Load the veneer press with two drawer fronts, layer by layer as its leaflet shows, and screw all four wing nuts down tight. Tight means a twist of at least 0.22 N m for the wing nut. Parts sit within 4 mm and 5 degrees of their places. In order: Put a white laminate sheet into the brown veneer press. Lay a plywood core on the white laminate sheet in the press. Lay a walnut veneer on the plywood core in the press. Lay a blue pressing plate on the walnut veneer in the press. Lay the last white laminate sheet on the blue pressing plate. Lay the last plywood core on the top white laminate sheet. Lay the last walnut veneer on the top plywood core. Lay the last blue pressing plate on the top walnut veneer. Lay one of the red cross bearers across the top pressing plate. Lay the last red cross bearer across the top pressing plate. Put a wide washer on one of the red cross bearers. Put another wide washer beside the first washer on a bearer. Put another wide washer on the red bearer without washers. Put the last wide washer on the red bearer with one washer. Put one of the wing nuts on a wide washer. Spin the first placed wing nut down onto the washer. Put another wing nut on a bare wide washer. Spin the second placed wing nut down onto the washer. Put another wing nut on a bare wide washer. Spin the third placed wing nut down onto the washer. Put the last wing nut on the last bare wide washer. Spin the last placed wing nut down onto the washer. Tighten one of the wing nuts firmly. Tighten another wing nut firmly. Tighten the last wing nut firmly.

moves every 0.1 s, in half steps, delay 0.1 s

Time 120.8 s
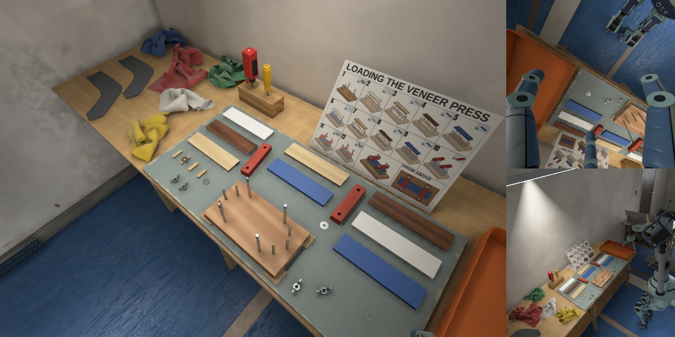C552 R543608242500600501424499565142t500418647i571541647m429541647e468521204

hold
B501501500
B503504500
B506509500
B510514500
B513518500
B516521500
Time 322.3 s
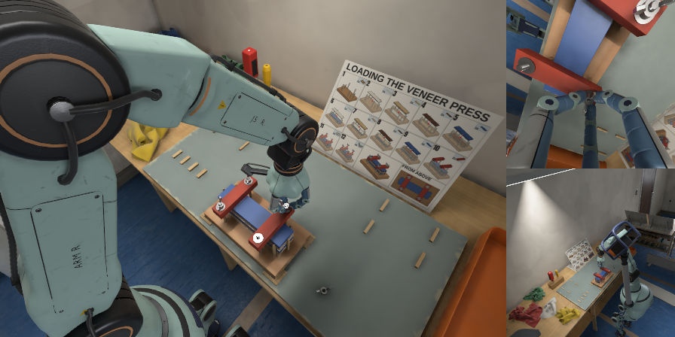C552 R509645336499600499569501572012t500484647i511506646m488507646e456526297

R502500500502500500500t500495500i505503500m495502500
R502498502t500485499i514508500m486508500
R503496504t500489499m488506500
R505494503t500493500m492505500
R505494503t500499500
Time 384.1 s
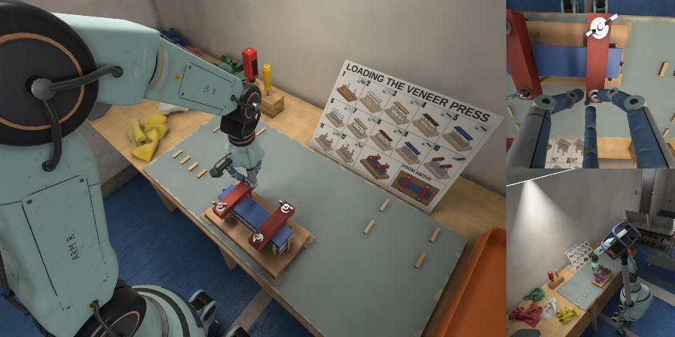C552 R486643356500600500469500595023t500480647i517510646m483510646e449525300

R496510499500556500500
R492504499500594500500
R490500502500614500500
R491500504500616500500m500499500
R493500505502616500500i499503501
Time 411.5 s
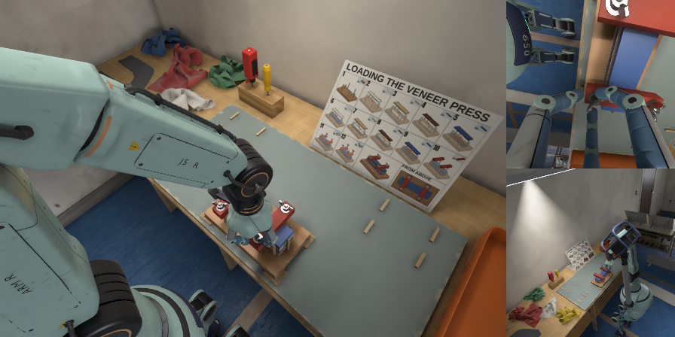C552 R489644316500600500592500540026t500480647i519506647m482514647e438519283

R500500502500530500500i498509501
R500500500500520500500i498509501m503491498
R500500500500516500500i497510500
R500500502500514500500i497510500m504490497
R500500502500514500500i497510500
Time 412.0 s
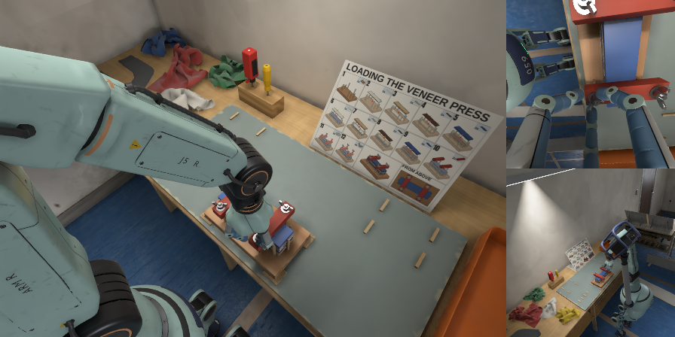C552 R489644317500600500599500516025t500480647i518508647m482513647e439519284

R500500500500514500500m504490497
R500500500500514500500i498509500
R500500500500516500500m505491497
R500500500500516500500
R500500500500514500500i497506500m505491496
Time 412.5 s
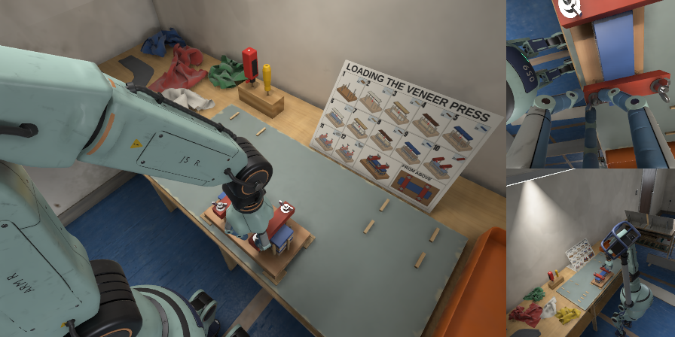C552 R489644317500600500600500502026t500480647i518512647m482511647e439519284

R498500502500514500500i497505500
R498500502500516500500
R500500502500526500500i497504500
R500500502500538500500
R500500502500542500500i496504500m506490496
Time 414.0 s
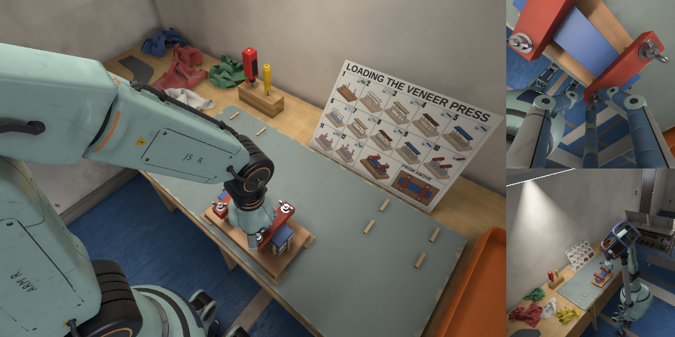C552 R490644318500600500585500447026t500480647i519509647m482511647e440519284

R498500502500514500500i492506498
R498500500500514500500
R500500502500516500500m507488495
R500498502500526500500
R500500502500536500500m508488495
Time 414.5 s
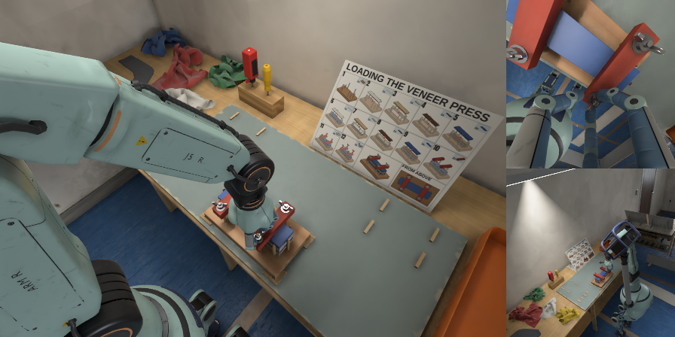C552 R490645319500600500575500434025t500480647i517509646m482511647e440519285

R500500500500496500500
Ri493509499m508486494
Ri493509499m508486494
Ri493509500
hold
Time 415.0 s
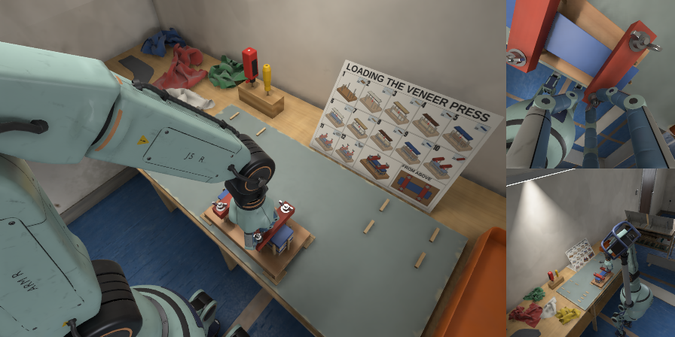C552 R490644319500600500575500434024t500480647i517508646m482511647e440519285

R498500500500504500500i493510500m509486494
R498500502500526500500
R500500502502550500500i493511499
R500500502502544500500
R498500500500524500500i493513499m509482493
R498500500500510500500m509481492
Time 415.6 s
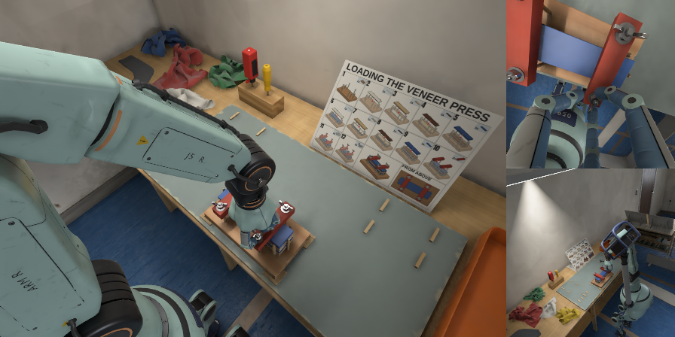C552 R490644319500600501558501418026t500480647i519505647m482515648e440519285

Ri493515499m509480492
Rm510479491
Ri493516499
R498500500i492517499m510478491
R498500500500508500500m510477490
R498500500500512500500i492518499
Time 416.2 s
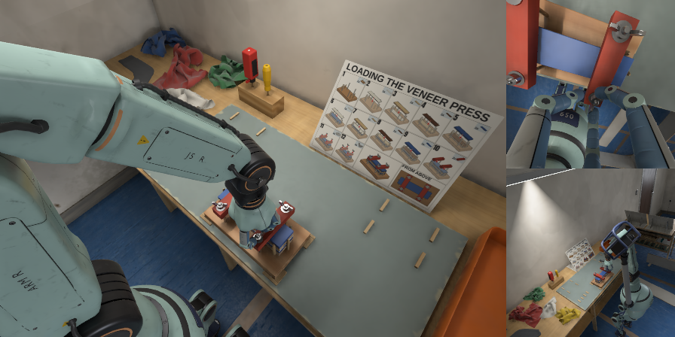C552 R490644319500600500555500416026t500480647i519505646m483516647e440519285

Ri492519500m510476490
Rm510475490
R498500500502506500500i492520500
Ri491521499m511474489
Rm511473489
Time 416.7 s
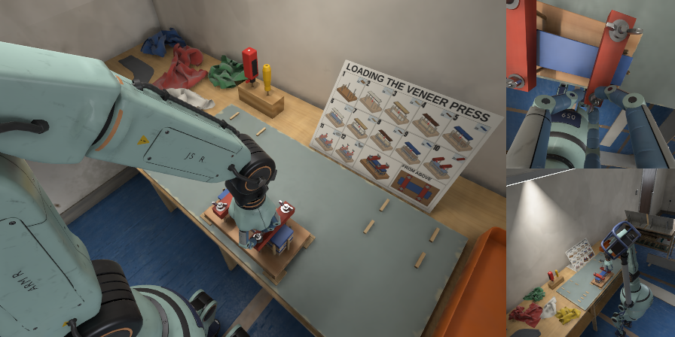C552 R490644319500600501552501415026t500480647i519504646m483516647e440519285

R498500500500502500500i491522499m511472488
R496500499500466500500i491523499m511471488
R493500495500418500500i491524500m511471488
R493500493500392500500i490524499m511470487
R494500491500386502500i491522498
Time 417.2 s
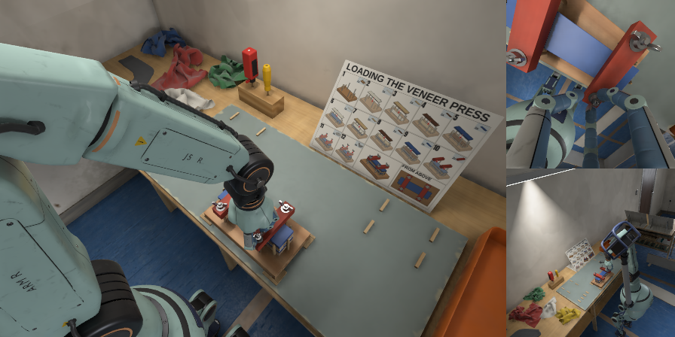C552 R490645318500600500582500442025t500480647i517512647m482509646e440519284

R496498491500384502500i492518498
R498498490500384502500i494514498m510480488
R501498492500386500500i495510499m510488492
R505496491500386500500i497503499m507498496
R507490493498392500500i501494500m497515507
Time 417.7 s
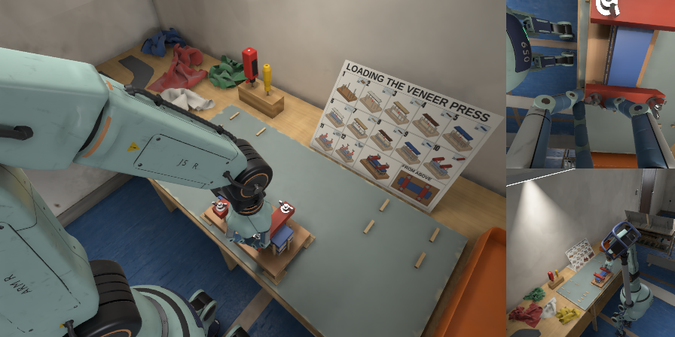C552 R489644316500600501583500556029t500480647i509529645m491486636e438519283

R507484495498404500500i506485501m493521509
R505478495500412502500i507484501m492519508
R506476497500420502500m494511505
R506484499500448500500i502495500m497505502
R502494500498480500500
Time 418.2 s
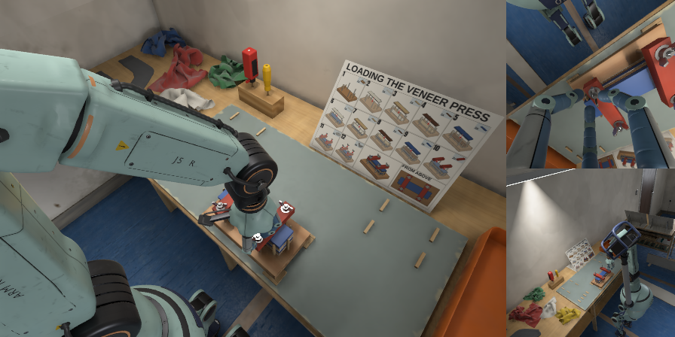C552 R491639314499600500523500597024t500480647i517511646m483509646e435518281

Ri500499500
R500500500500500500500
hold
hold
R500476500t500497499i503501500m497502500
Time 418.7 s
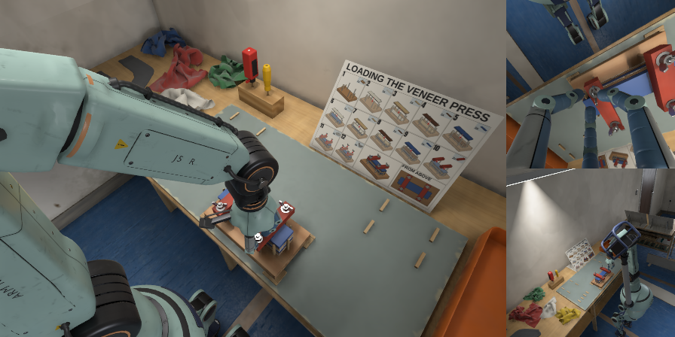C552 R491639314499600500521500598024t500480647i517510646m483510646e435518281

R500450502t500485499i513507500m487508500
R499438504t500474500i523513500m477514500
R496444513t500468500i530517500m470518500
R491450532t500475500i523514500m477514500
R484454549500500500500
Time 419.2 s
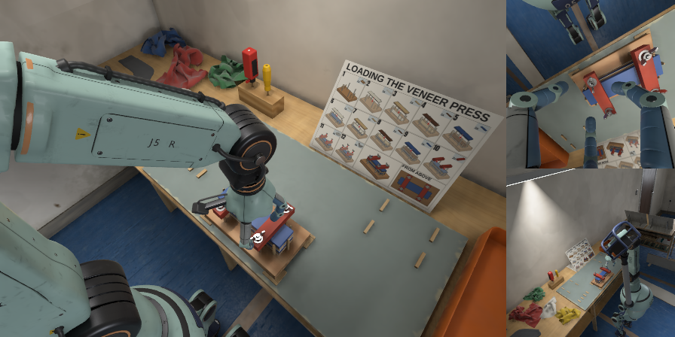C552 R490624318500600500521500598091t500445647i546527647m454527647e428518276

R481454562
R479454567
R482460558m499500500
R487472543i501500500
R494486521
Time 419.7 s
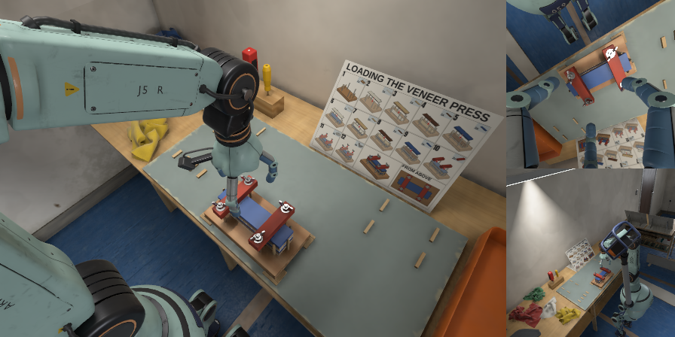C552 R485614333500600499521501598103t500440647i551530647m449530647e430518275

R497496507
hold
hold
hold
hold
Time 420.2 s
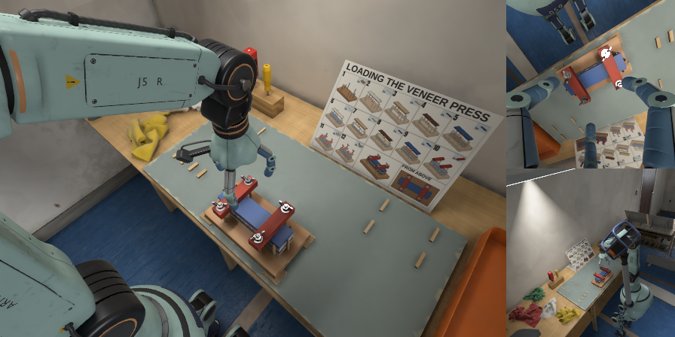C552 R484613334499600500521500598103t500440647i552530647m449530647e430518275

hold
hold
hold
hold
hold
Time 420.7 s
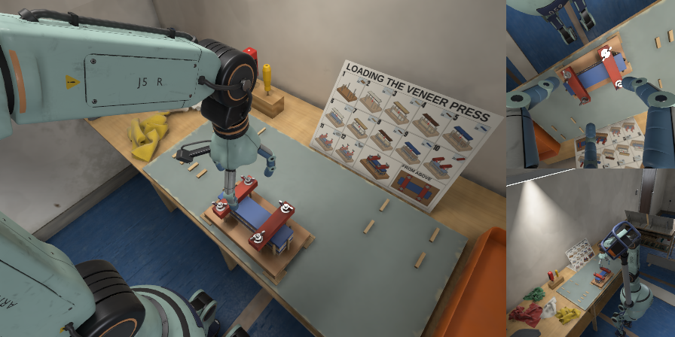C552 R484613334499600500521500598103t500440647i552530647m449530647e430518275

done
